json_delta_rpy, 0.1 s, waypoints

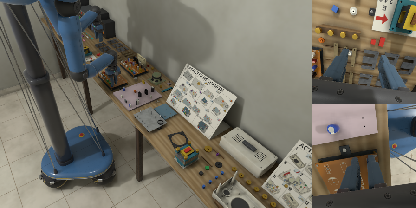R 342 -68 46, 0 0 -100, -100 -1 0, 19. L 445 370 181, 0 0 -100, 0 100 0, 60. Base. Camera -253 -1360 1068, 46 60 -65, 82 -58 4

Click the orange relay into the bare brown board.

{"right": {"position": {"x": 84.8, "y": -102.5, "z": 0.0}, "rotation": {"roll": 0.2, "pitch": 0.0, "yaw": 0.0}, "grip": 0.33}, "left": {"position": {"x": -0.2, "y": -0.7, "z": -0.5}, "rotation": {"roll": 0.0, "pitch": 0.0, "yaw": -0.3}}, "base": {"forward": 0.0, "left": -0.3, "turn_left": 0.0}}
